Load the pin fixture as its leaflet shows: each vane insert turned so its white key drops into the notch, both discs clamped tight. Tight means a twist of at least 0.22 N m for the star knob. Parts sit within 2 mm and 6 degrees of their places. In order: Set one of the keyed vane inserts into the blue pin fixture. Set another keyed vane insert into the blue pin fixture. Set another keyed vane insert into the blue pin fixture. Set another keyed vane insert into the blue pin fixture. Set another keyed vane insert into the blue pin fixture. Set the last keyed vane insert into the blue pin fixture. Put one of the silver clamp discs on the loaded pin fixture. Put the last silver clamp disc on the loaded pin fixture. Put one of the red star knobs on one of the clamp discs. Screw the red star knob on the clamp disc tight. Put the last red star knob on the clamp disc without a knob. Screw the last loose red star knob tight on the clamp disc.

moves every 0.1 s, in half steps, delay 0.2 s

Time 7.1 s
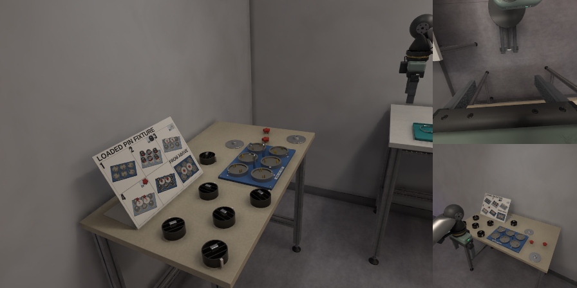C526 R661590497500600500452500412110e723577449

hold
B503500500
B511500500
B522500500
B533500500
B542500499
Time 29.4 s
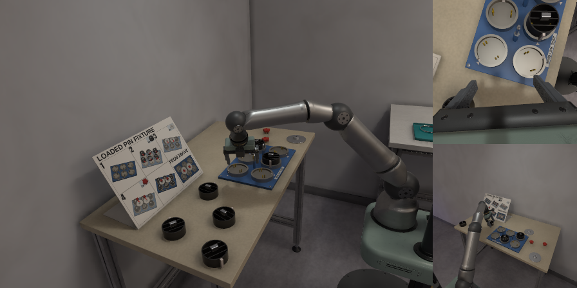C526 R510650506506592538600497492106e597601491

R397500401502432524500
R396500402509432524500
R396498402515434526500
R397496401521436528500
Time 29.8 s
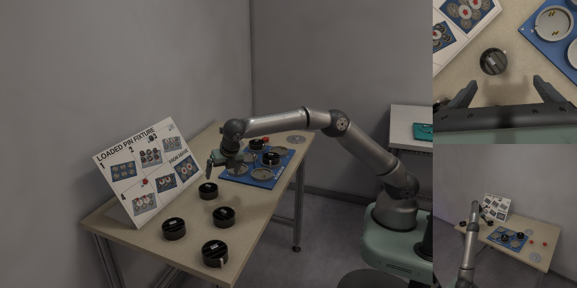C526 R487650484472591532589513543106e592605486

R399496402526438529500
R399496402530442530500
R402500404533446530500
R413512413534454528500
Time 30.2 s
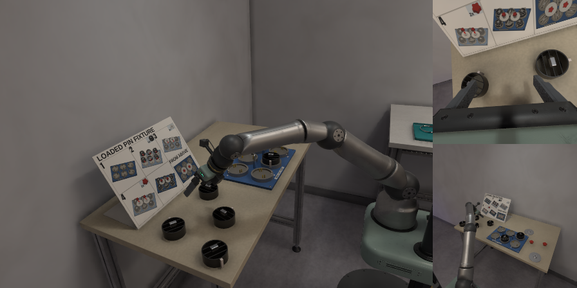C526 R465649462441577525556516582106e586612477

R427526428531464526500
R451542451521476518500
R475550476510488510500
R490536493504494505500
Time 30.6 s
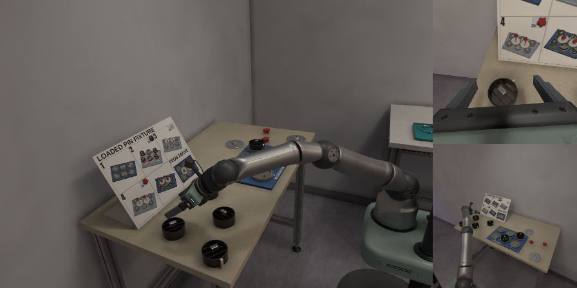C526 R448653444422559519525502597106e579624466

R497522498502498501500
hold
hold
hold
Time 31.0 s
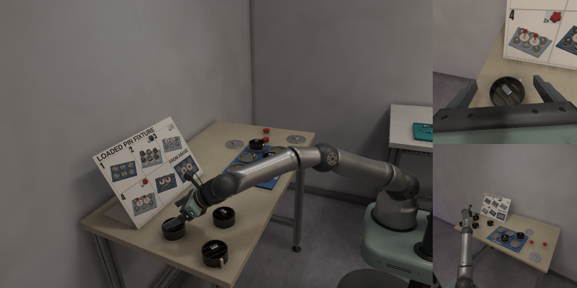C526 R446659443419556518522500598106e577627465

R496502502
R495506504
R495516504
R495524504
R498536503e494506508
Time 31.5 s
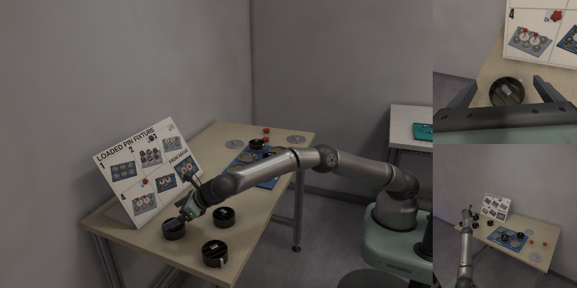C526 R445660443419556518522500598106e577628465

R499544502
R500542500
R501534498
R502518501
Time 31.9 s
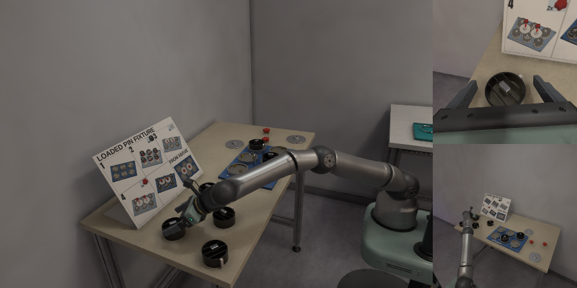C526 R444668444419556518522500598106e576629466

R500510500500500500460
R500504500500500500460
R500500500500500500460
R500500500500500500490
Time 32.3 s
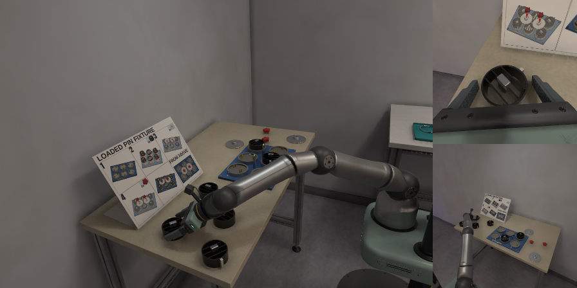C526 R444673443419556518522500598085e576630466

R500498500500500500490
R500490500500500500490
R500478503
R505452506500504500500
R515432514500510500500
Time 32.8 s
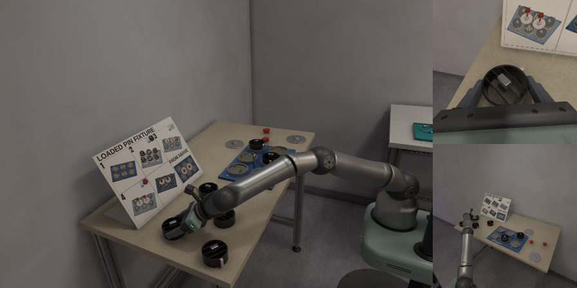C526 R444672443419556518522500598079e576629466

R538432533500522500500
R560450557500538500500
R581472578500552500500
R597492590501562498500
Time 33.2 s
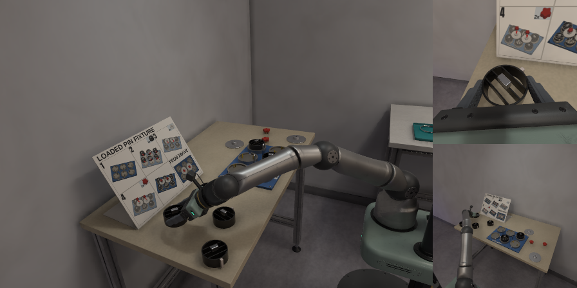C526 R449659448421556525530500595079e579623466

R607498597501568498500
R610500600501570498500e526468505
R611502598501568498500
R611502595500568497500
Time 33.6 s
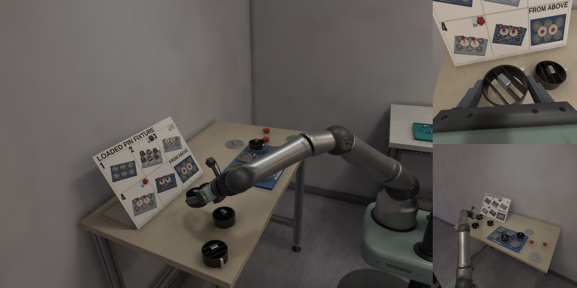C526 R469656467439556556568501573079e589610465

R613502592498570499500
R613500592500570500500
R615502590501568498500
R615502586500568497500
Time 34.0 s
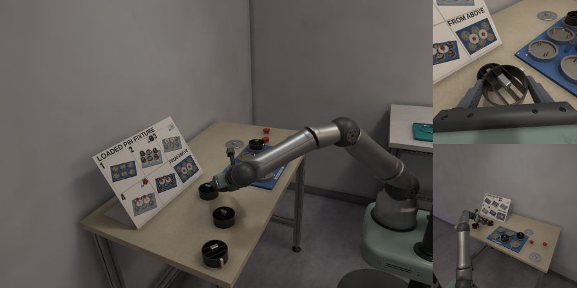C526 R494656488475556579595501530079e593605468

R614502585500568497500
R607504580501566498500
R591516565500554500500
R569528549500542500500
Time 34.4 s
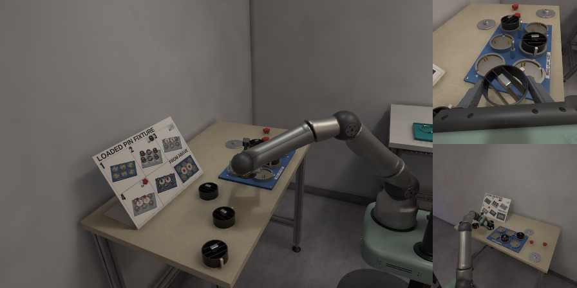C526 R519656508517556581598500479079e596601474

R542528531501526498500
R518522513498512499500
R505512504
R502506501
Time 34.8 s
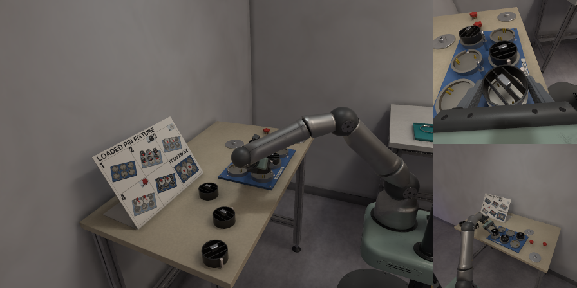C526 R534660519542556572586500449079e596601479

R500504500
hold
hold
hold
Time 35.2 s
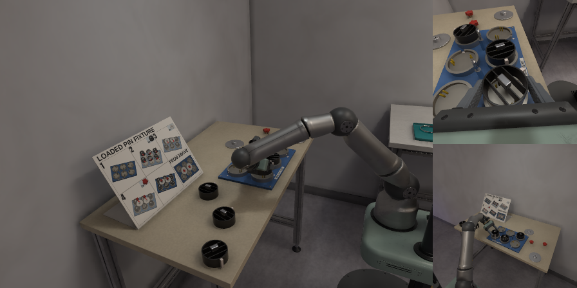C526 R535662519543556570585500448079e596601479

R498500499
R497502498
R497504498
R498504499
R500504500
R500508500
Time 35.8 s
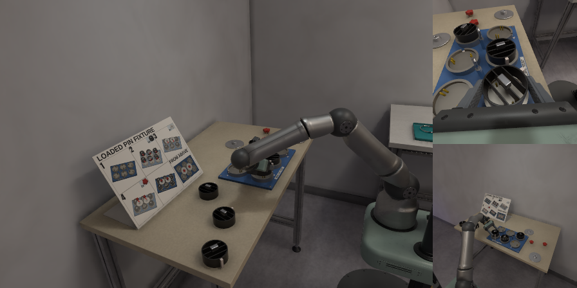C526 R534663519543556570585500448079e595602479

R500512500
R500512500
R500510500
R500510500
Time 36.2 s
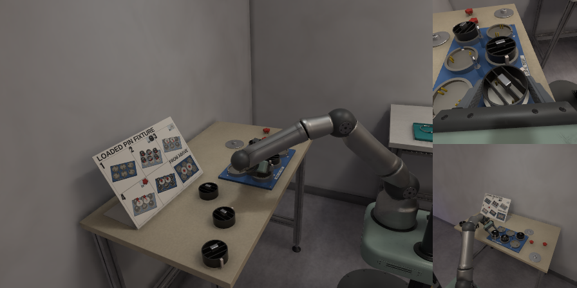C526 R534665519543556570585500448079e595602479

R502510501
R502508501
R500504500
hold
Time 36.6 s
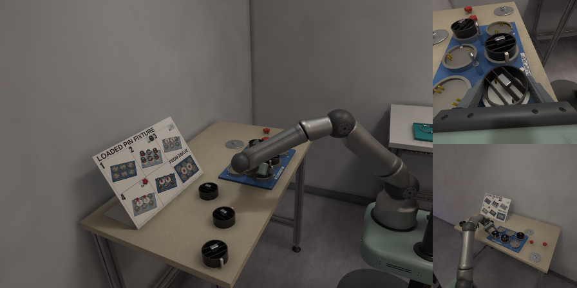C526 R534667519543556570585500448079e594602479

hold
R500502500499502502516
hold
hold
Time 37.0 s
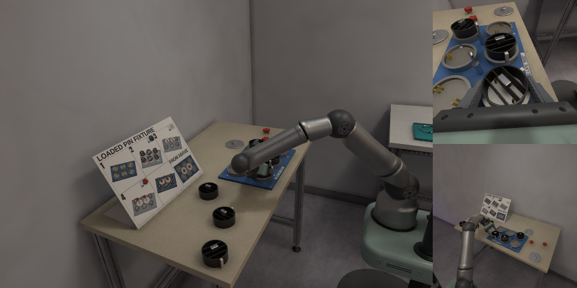C526 R534667519543556571585500448079e594603479

hold
R500498500
R500490500
R496476495497498498500
R490454477491492496500
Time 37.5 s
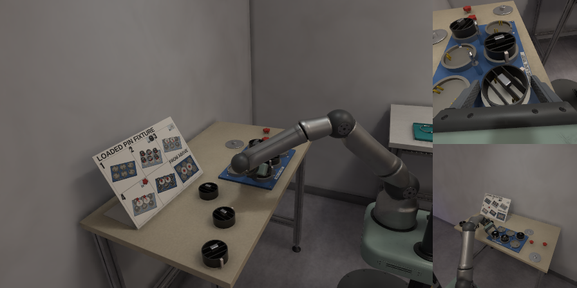C526 R534667519543557570585500447095e594603479

R479440457484484495511
R464446428470472493500
R452466404462460491500
R445486389460452490500
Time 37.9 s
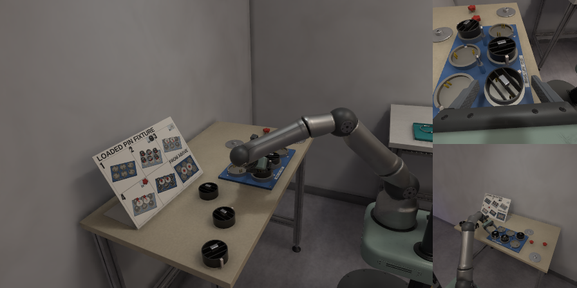C526 R532658514540561569588494453106e596601479

R442500384459448492500
R438506379460444493500
R441506379464442495500
R438506379468440499500
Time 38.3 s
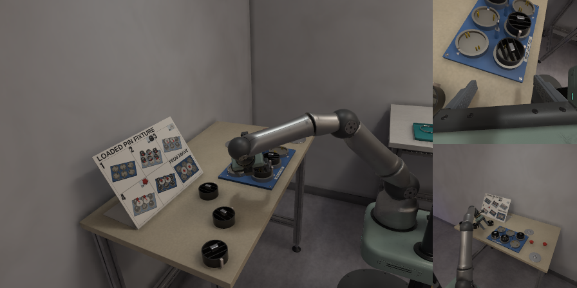C526 R520654490523578558597478491106e595602475

R437506381472438501500
R439506377475434504500
R439504377480434507500
R436502378484434511500
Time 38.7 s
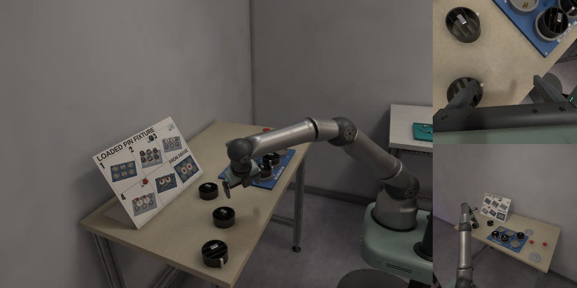C526 R507654463501590543589480541106e591607470

R436504378486434515500
R440502380490434517500
R440504386494438518500
R449518405498450516500
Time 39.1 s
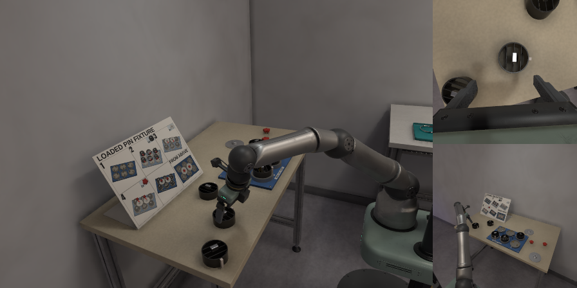C526 R493655436477594525558493581106e587613461

R462530427499462514500
R477526458500476510500
R489520482501490506500
R496510495
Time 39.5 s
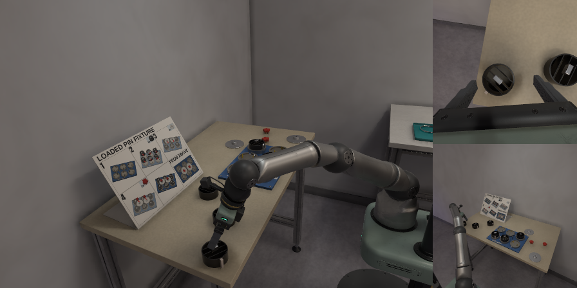C526 R483658415460591510523500597106e583621454

R500502500499500502500
hold
hold
R497502500
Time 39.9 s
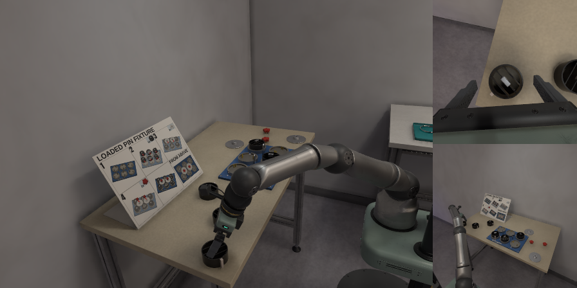C526 R482661412457590508518500598106e583621454

R496504502
R496514502
R496526502
R496538502
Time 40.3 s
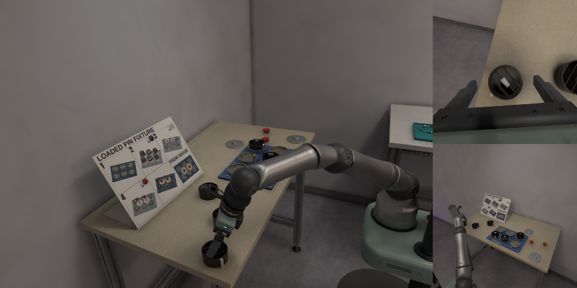C526 R481661412457590508518500598106e583622454

R500544500
R502540501
R500530500
R499520502
